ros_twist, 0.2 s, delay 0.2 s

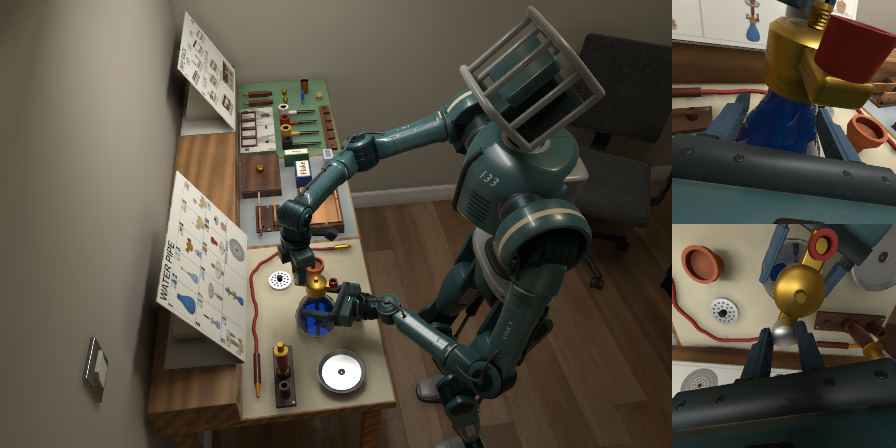R 539 14 193, 0 0 -100, -30 96 0, 27. L 508 23 94, 89 -40 -20, -41 -91 0, 76. Base. Camera 563 926 1291, -9 -70 -71, -99 13 0

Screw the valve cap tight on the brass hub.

right_twist: {linear: {x: 0.000, y: 0.000, z: 0.000}, angular: {x: 0.00, y: 0.00, z: -0.75}}
right_gripper: {position: 0.000}
left_twist: {linear: {x: 0.000, y: 0.000, z: 0.000}, angular: {x: 0.00, y: 0.00, z: 0.00}}
left_gripper: {position: 0.067}
cmd_vel: {linear: {x: 0.000, y: 0.000}, angular: {z: 0.00}}
